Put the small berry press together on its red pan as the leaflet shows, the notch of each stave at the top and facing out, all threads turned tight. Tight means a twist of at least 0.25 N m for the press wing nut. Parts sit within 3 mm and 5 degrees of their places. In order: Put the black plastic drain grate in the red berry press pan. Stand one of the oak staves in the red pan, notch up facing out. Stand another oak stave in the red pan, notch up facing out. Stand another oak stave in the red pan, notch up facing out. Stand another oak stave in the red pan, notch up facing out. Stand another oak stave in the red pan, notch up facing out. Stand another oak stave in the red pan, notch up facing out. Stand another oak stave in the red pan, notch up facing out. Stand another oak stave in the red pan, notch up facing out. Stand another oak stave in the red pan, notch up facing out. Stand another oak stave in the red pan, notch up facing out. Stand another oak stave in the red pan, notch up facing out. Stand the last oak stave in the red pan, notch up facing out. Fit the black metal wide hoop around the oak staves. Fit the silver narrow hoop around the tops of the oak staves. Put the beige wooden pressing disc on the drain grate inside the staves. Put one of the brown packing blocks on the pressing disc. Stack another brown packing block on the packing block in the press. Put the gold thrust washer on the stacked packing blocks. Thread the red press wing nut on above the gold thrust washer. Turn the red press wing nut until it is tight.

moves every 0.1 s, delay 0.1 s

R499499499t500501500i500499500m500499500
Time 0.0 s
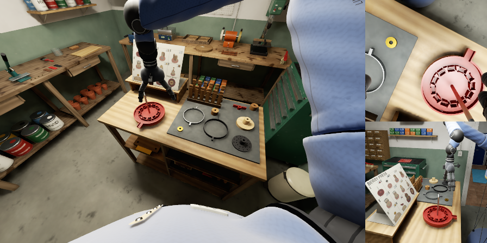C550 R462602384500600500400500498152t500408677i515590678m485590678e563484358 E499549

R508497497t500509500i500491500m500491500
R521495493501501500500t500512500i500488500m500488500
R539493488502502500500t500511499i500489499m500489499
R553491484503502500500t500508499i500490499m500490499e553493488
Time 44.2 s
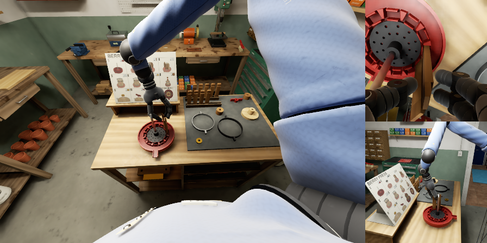C550 R469625366527593474579495561023t500476677i515522678m485522678e537483366 E490550

R500455499500506500500
R501443500500514500500
R515448512500525500500
R531463525499535500500
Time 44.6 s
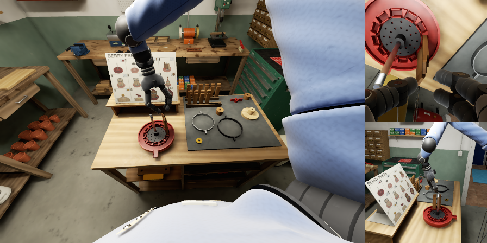C550 R470605366522593471587495549023t500476677i515522678m485522678e545474362 E490550

R544482535498539500500e575516505
R550498539499539500500e575524504
R551506540499538500500
R549506539500538500500
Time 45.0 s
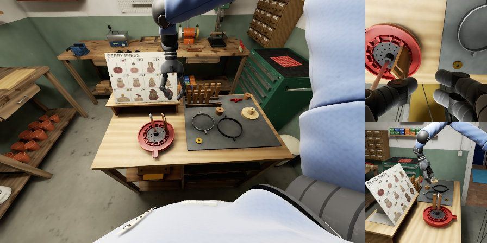C550 R488599381502593463600496495023t500476677i515522678m485522678e575478362 E490550

R550506538500540500500
R551506539500541500500
R553507540500541500500e567531483
R552507539500540499500
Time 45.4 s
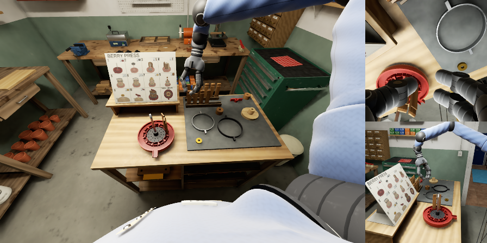C550 R512603401478592469575496434023t500476677i515522678m485522678e614495357 E490550

R552507539501539499500
R551507540501537500500
R550509539501534500500e541525480
R547516536501532499500e533524483
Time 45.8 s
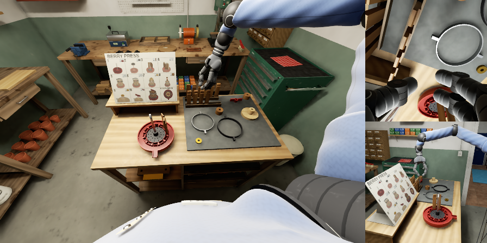C550 R532606417466592482535495406023t500476677i515522678m485522678e631505350 E490550

R534530526501525499500e523526490
R516547513501513500500e512529499
R503549503501505500500
R498539499
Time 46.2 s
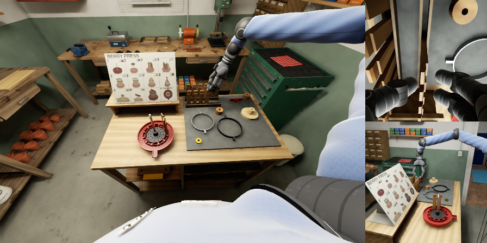C550 R544624427462592493505494400023t500476677i515522678m485522678e641517346 E490550

R498522498
hold
hold
R499498498
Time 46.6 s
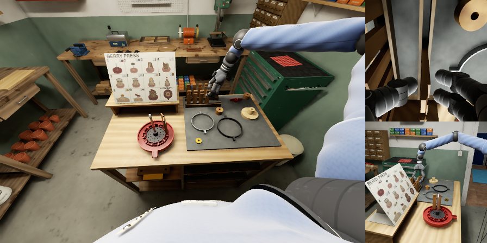C550 R544630427462592494505495400023t500476677i515522678m485522678e641520347 E490550

Rt500501500i500498500m500499500
R498499499t500505500i500494500m500495500
R498498499
R498497499t500505500i500494500m500495500
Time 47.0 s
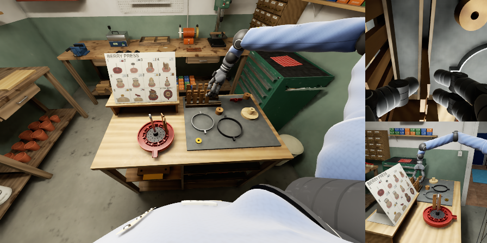C550 R544630427462592494505495400016t500480677i515518679m485519678e641520347 E490550

Rt500505500i500494500m500495500
Rt500505500i500494500m500495500
Rt500501500i500494499m500495500
Rt500503498i500497498m500498499
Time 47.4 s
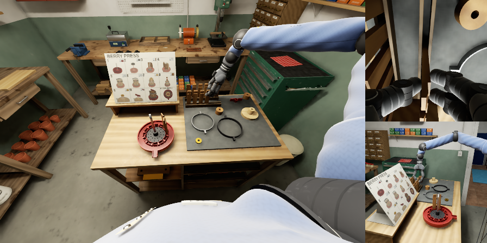C550 R544630427462592494505496400009t500483677i515514679m485515678e641520347 E490550

Rt500508496i500494497m500496497
R499490499t500513494i500492496m500493496
R499475499m500492497
R499456498501495499500e495478498
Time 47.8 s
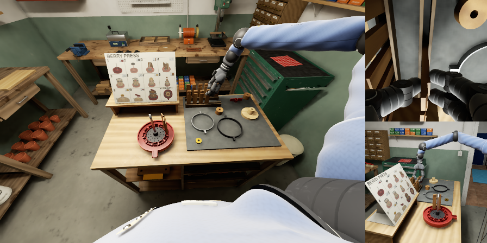C550 R544627427462592494505496400007t500484676i515513678m485514677e641520347 E490550

R498442498500488499500t500511496e487467501
R498433499500480499500e476460506
R497431500499472499500e463453511
R495435500499468499500e452449514
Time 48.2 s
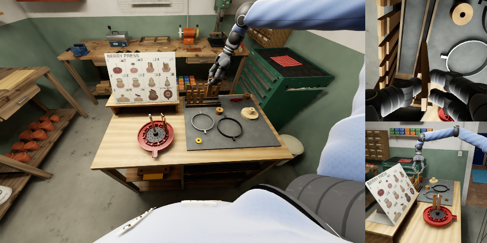C550 R544603427465593487526497404007t500484676i515513678m485514678e637507346 E490550

R491441498499465499500e442447515
R487448494499464499500e434448515
R479460490499463499500e427452515
R472472486499462499500e422457513
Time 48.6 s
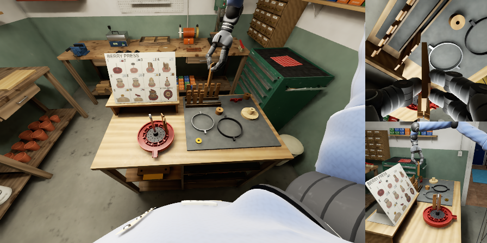C550 R541580425476593472570496428007t500484676i515513678m485514678e617485350 E490550

R462485480499459499500
R451497473500456498500
R442507468500454498500
R439513466499454499500
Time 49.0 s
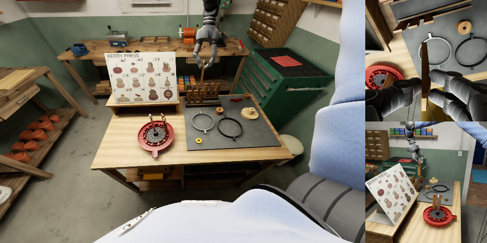C550 R524576416498593463598495482007t500484676i515513678m485514678e587469354 E490550

R440515466499456499500
R440515465500458500500
R441515465500460500500
R442514465500462500500
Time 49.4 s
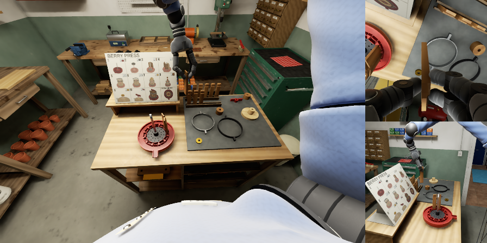C550 R497584400524592470585494552007t500484676i515513678m485514678e550460353 E490550

R441515465500465500500
R441517465500467500500e442497489
R447525464500473500500e451503493
R458535464500480501500
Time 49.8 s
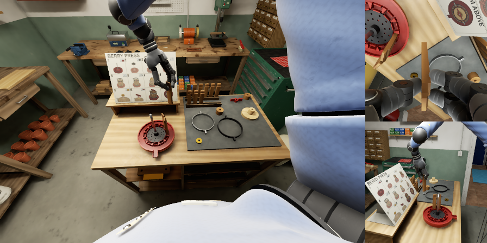C550 R475591388536592484554494584007t500484676i515513678m485514678e531458349 E490550

R471546466499488501500
R481552468
R488548474
R493537482
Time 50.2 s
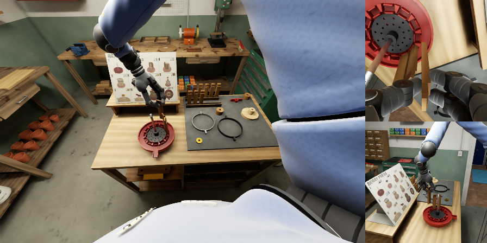C550 R464611375538592488541494591007t500484676i515513678m485514678e519466352 E490550

R496523489
hold
hold
R499498499
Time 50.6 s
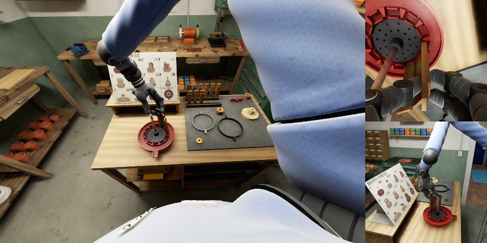C550 R463620371538592488542495591007t500484676i515513678m485514678e517474357 E490550

hold
R500500500
R501501500501501500500
R501502500502502500500
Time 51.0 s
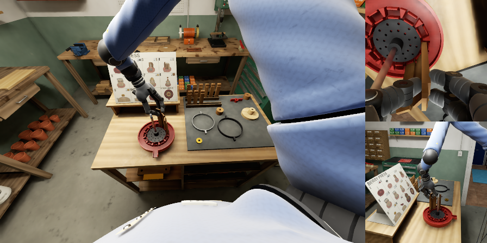C550 R463620371537592488542495591007t500484676i515513678m485514678e517474357 E490550

R500503499
R499504499
R499505498
R499505498
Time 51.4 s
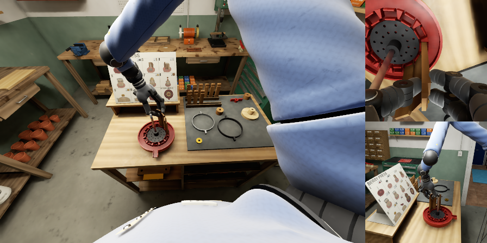C550 R463622372537592489543493590007t500484676i515513678m485514678e517475358 E490550

R499505498
R499504499
R499504499
R499505498
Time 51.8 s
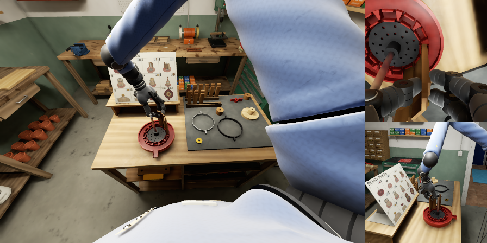C550 R463625372537592489543493590007t500484676i515513678m485514678e517477359 E490550

R499505498
R499503499
R500499499
hold
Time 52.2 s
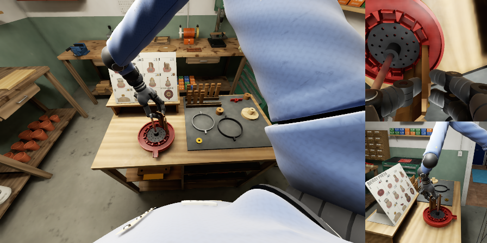C550 R463626372537592489543493590007t500484676i515513678m485514678e516478359 E490550

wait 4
R499499499t500506498i500495498m500495498
Rt500501500i500499500m500499500
Rt500499500i500501500m500501500
Rt500497500i500503500m500503500
Rt500496500i500504500m500504500
Rt500494500i500507500m500506500
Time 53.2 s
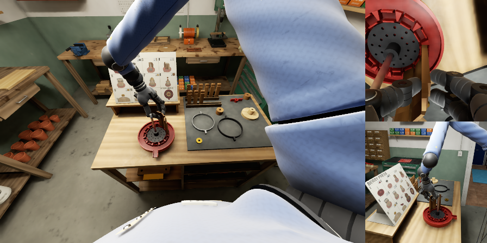C550 R463626372537592489543493590011t500482676i515515678m485516678e517478359 E490550

R499498498t500496500
hold
Rt500499500
hold
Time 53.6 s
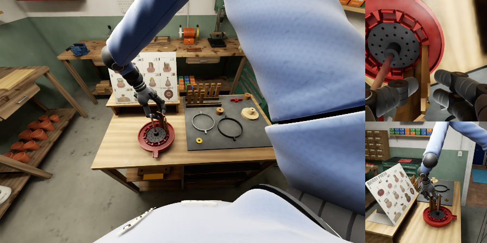C550 R463625371537592489543493590022t500477676i515521678m485522678e517478359 E490550

hold
hold
R499492499
R499479499
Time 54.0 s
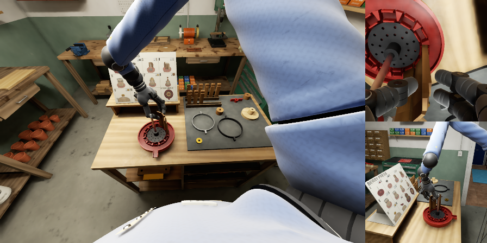C550 R463625371537592489543493590023t500477676i515522678m485522678e517477359 E490550

R500463499500504500500
R500448499500513500500
R506444505500525500500
R519454516499537500500
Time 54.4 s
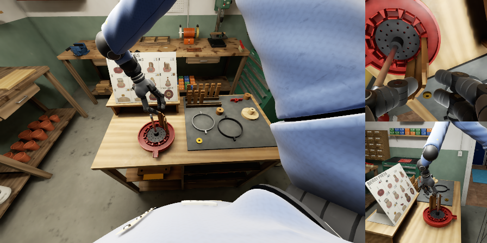C550 R463611371536592486550493586023t500477676i515522678m485522678e522470356 E490550

R533473526498544500500e559506514
R542492533499545500500e566516518
R545503534499543500500
R543506532499541500500
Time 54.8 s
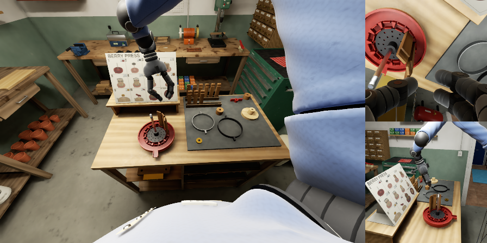C550 R477599383519592467593494536023t500477676i515522678m485522678e555473362 E490550

R541505530500540500500
R540504529501540500500
R540504528501540500500
R540505529501541500500
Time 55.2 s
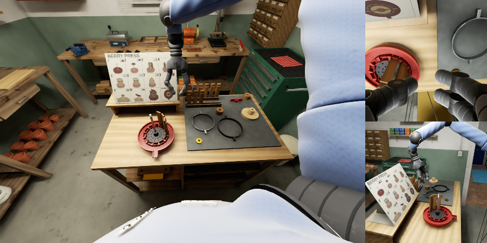C550 R492601394499592462599495484023t500477676i515522678m485522678e579484365 E490550

R541505530501541500500e569533490
R543505531500542500500e568531484
R547505533501543500500e567532480
R549507536501544500500e564533477
